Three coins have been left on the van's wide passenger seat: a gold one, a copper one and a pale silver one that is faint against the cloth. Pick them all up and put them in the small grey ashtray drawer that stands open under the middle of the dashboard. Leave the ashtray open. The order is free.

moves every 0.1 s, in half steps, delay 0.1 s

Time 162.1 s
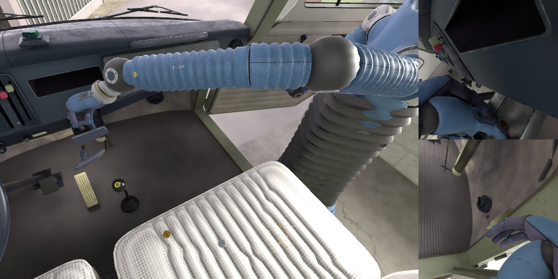C548 R546692537500600500403500525116t515473639i523611642m506611642r489611637e661714563 L420639379483599498597517516006t518473644i515440643m506465575r491467564e571561363

Lt499506500
Lt499506500
hold
hold
hold
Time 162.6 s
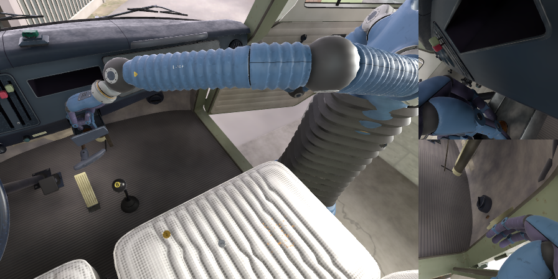C548 R546692537500600500403500525116t515473639i523611642m506611642r489611637e661714563 L420639379483599498597517516012t517478645i515437643m506465575r491467564e571561363

L504482502
L504464500
L507436499m500500501r500500501
L511418497t499500500i500501500m500500503r500501503
L521414491500496500500t498500500r500501505
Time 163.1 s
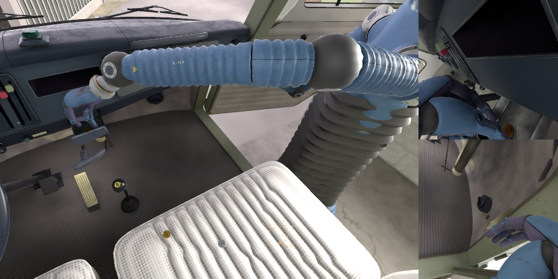C548 R546692537500600500403500525116t515473639i523611642m506611642r489611637e661714563 L420630378483599498597517516013t517480645i515437643m506466575r491467565e573557362

L533426482501490498500m501500503
L547450473500480496500m501500503r500500503e523458492
L557474467501470494500e523454496
L565490461501464494500t498500500m500500503
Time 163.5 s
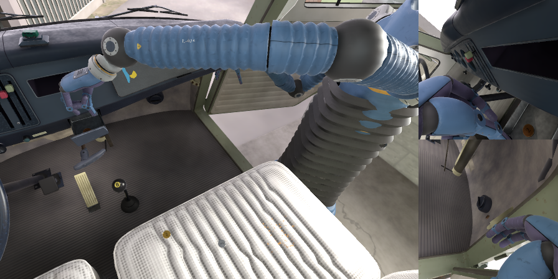C548 R546692537500600500403500525116t515473639i523611642m506611642r489611637e661714563 L427618374485599497595515527012t517479645i515438643m506466578r491468570e579546359

L573498456502462492500
L579510448502462492500
L579520443502462492500
L568528446504464493500
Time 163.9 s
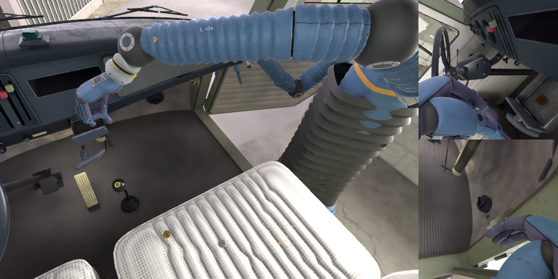C548 R546692537500600500403500525116t515473639i523611642m506611642r489611637e661714563 L442620363491599495585510552012t516479645i515438643m506466579r491468570e588538353

L556534453508464493500t499500499
L550546450511464492500
L552554447511464492500m500499503
L555560441511464492500
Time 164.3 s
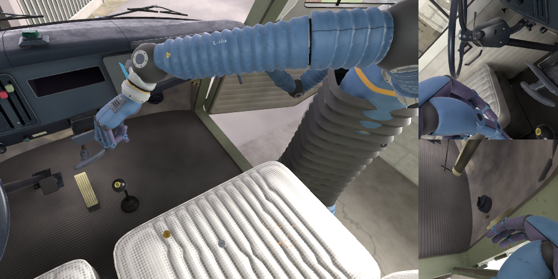C548 R546692537500600500403500525116t515473639i523611642m506611642r489611637e661714563 L453627354495600499571504570011t517478644i515438643m506466579r491468570e590538349

L558564441510464494500
L556564440510464494500
L556564440510464494500e501530478
L555564441511464492500
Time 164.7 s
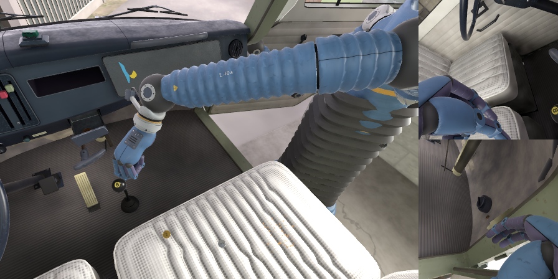C548 R546692537500600500403500525116t515473639i523611642m506611642r489611637e661714563 L464642341499600507550495586010t517477644i515438643m506465580r491468570e593542342

L558564441511464492500
L556564440510464494500
L555562441510464494500
L548554451510464494500
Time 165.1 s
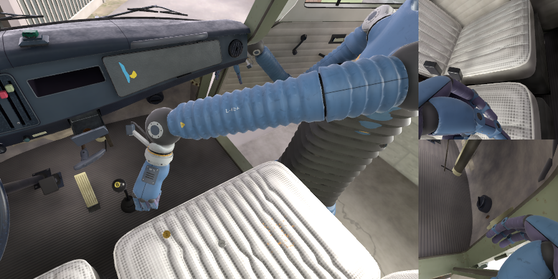C548 R546692537500600500403500525116t515473639i523611642m506611642r489611637e661714563 L477658327500599516522485596010t517477644i515438643m506465580r491468570e596550333

L541550459510466494500
L534556467507470495500
L531566469505476496500t499503499
L523568479503480499500
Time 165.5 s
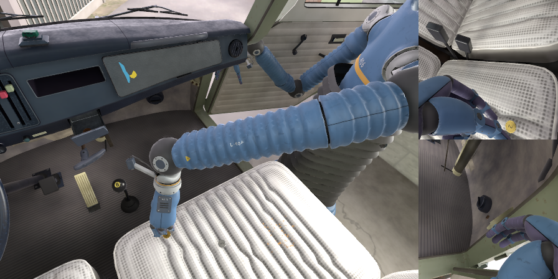C548 R546692537500600500403500525116t515473639i523611642m506611642r489611637e661714564 L484669320499598522501478598010t517477644i515438643m506465580r491468570e597555330

L517564486502484501500
L509546496502488501500
L506526501
L504506502500496500500t499503498
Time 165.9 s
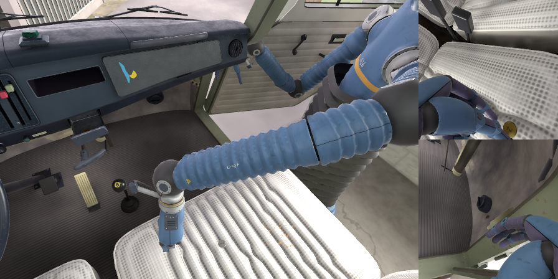C548 R546692537500600500403500525116t515473639i523611642m506611642r489611637e661714564 L487683316497597524489476596010t517477644i515438643m506465580r491468570e594562330

L504498502
hold
hold
hold
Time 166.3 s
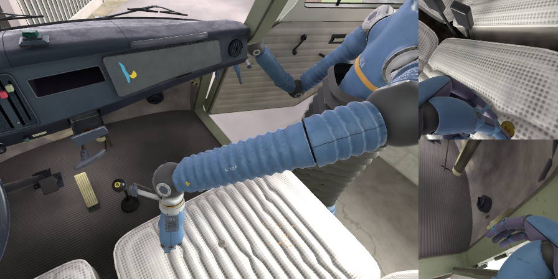C548 R546692538500600500403500525116t515473639i523611642m506611642r489611637e661714564 L487684316497597524487476596008t517474644i515438643m506465580r491468570e594563330

L496498503
L491500504
L494500503m500500502
L501500503
L503498506
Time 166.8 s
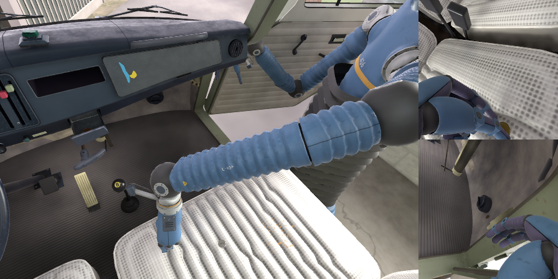C548 R546692537500600500403500525116t515473639i523611642m506611642r489611637e661714564 L485685317497597524487476596007t517474644i515438642m506465581r491468570e592564331

L503498511
L502498513e486504513
L500498512
Li499500500
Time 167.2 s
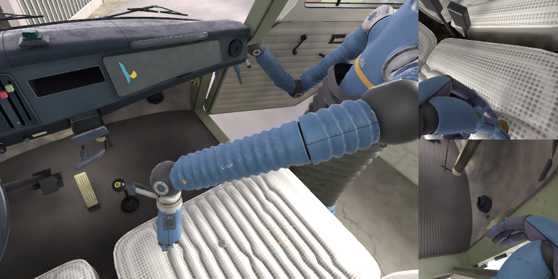C548 R546692537500600500403500525116t515473639i523611642m506611642r489611637e661714563 L485685318497597524487476596007t517474644i515438642m506465581r491468570e591563333

hold
hold
L505498503i500499500
hold
L505498503497500501500
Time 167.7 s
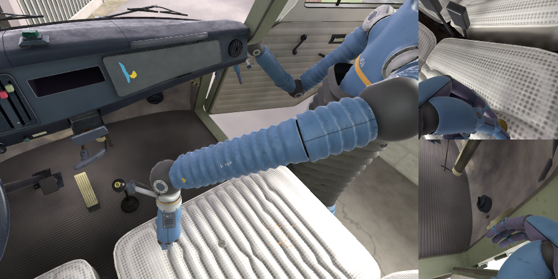C548 R546692537500600500403500525116t515473639i523611642m506611642r489611637e661714563 L485685319497597524487476596007t517474644i515439642m506465581r491468570e591563333

L505498503493500501500
L505498512483500498500
L503500524472500496500
L499502531464500494500i499498501
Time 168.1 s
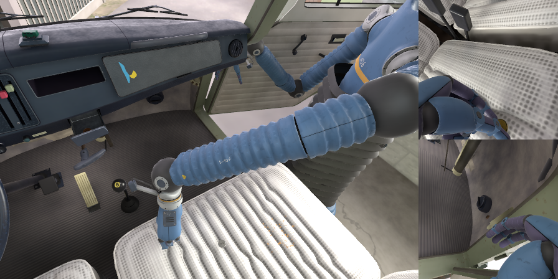C548 R546692537500600500403500525116t515473639i523611642m506611642r489611637e661714564 L485686319497598518487482597007t517474644i515439642m506465581r491468570e589561335

L498502533462500495500i500499501
L499504527462500495500t498506499
L500506521462500495500e453520565
L501504514471500495500e465532538
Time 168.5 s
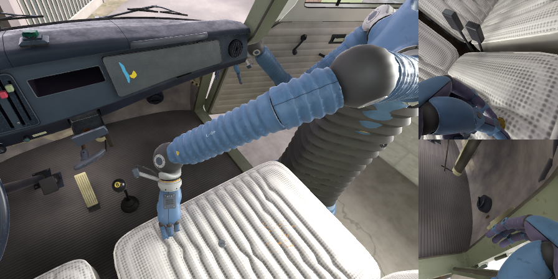C548 R546692538500600500403500525116t515473639i523611642m506611642r489611637e661714563 L485687323501600492487508599009t517474644i515436643m506465582r491468570e579558351

R503496499 L503502506483500498500i500502500
Li500502499
Lt498505498i500502499
Lt499497498i500505499
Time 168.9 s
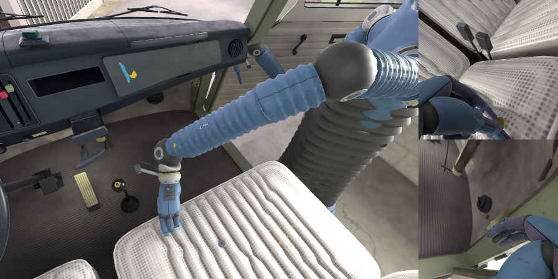C548 R546692537500600500403500525116t515473639i523611642m506611642r489611637e661714563 L485687324503598478487522597010t517476644i515437642m506465582r491468570e575560356

Lt499495498
Lt499495498i500504500
R502498501 Lt498500499i500501500
L504498497t498498499i500504498m500501498r500500499
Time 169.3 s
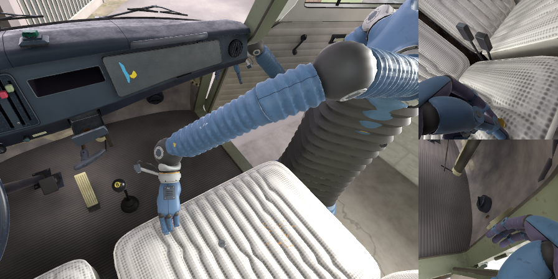C548 R546692538500600500403500525116t515473639i523611642m506611642r489611637e661714563 L485687325503598478487522597003t517470644i515439642m506465582r491468570e575560356

Lm500500497r500500497
Lt498497499i500506498m500500496r500500496
Lt498497500m501500496r500500496
hold
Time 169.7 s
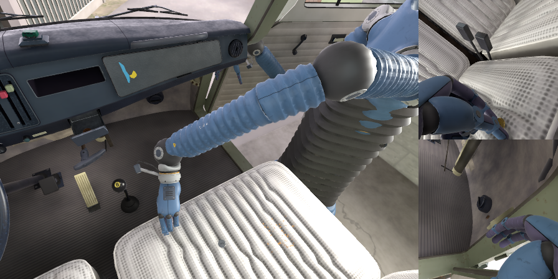C548 R546692537500600500403500525116t515473639i523611642m506611642r489611637e661714563 L484687324503598478487522597003t517470644i515439642m506465579r491468567e575560356

Li501505499m500500496r500499498
hold
L504498500
L504496500m500500496
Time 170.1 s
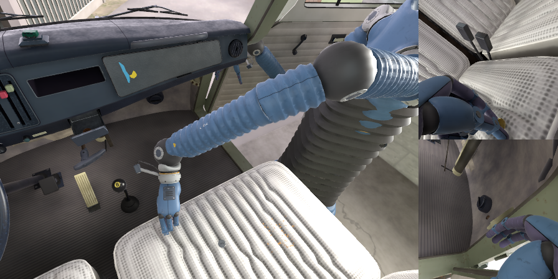C548 R546692537500600500403500525116t515473639i523611642m506611642r489611637e661714563 L484687324503598478487522597004t516471644i515440642m506465577r491467564e575560356

L505494498e502516488
L506490497e505520478
L506484494e508516477
L505480487
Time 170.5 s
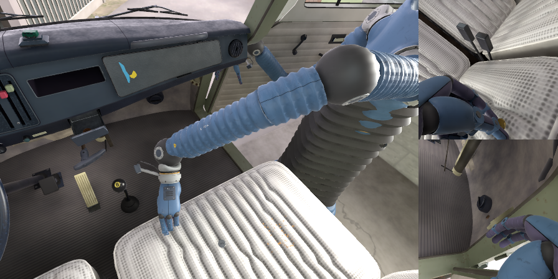C548 R546692537500600500403500525116t515473639i523611642m506611642r489611637e661714563 L485687324503598478487522597004t516471644i515440642m506465576r491467564e577561353

L504476484
L505472478t500495500m501500497r500500499
L506468473
L506468473
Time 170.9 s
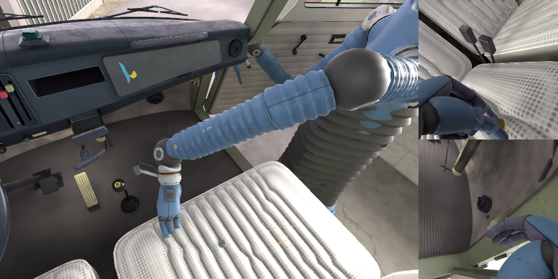C548 R546692538500600500403500525116t515473639i523611642m506611642r489611637e661714563 L485682319503598478487522597004t516471644i515440642m506465575r491467564e580559348

L505472478
L505480487
hold
hold
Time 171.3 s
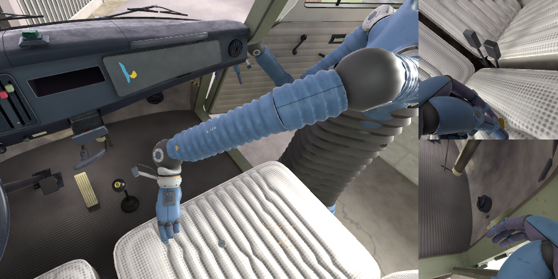C548 R546692537500600500403500525116t515473639i523611642m506611642r489611637e661714563 L486678316503598478487522597003t517471644i515440642m506465575r491467563e582558346

hold
L503480499500504500500
L505462496502508501500
L507434492503516499500
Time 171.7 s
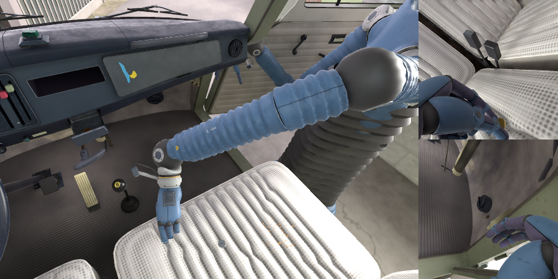C548 R546692537500600500403500525116t515473639i523611642m506611642r489611637e661714563 L486677315503598478489522597003t517471644i515440642m506465575r491467563e584555345

L508410490504522500500
L507394488504526500500e553450466
L508390486504526500500e557450467
L498386495504528500500
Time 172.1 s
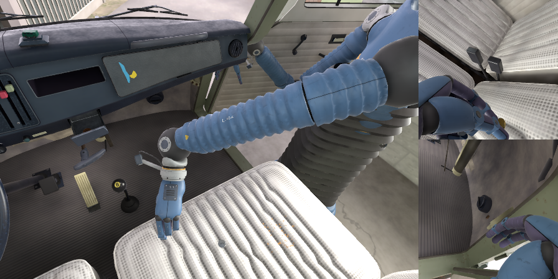C548 R546692537500600500403500525116t515473639i523611642m506611642r489611637e661714563 L487659313499598481505519598003t517471644i515440642m506465575r491467563e597544337

L491390504504530500500
L482404520503532499500
R502496501 L474418531503534499500
L466436545500536500500
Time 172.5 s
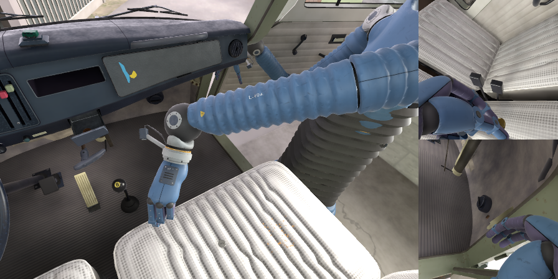C548 R546692538500600500403500525116t515473639i523611642m506611642r489611637e661714563 L484640314496599484524516596003t517471644i515440642m506465575r491467563e605538333

L462450552499536502500
L455462564499538502500e485494519
L448466574500538500500
L442468580500538500500
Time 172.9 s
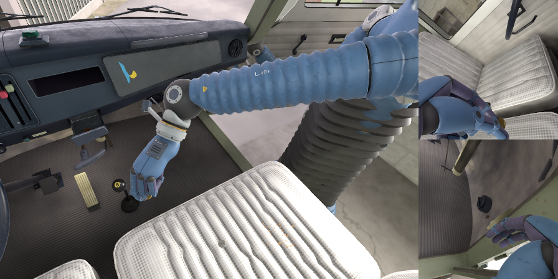C548 R546692537500600500403500525116t515473639i523611642m506611642r489611637e661714563 L474629326492599486551516584003t517471644i515440642m506465575r491467563e605534336

L442470580501536503500
L442470580501538503500
L442470580501538503500
L443470578501538503500
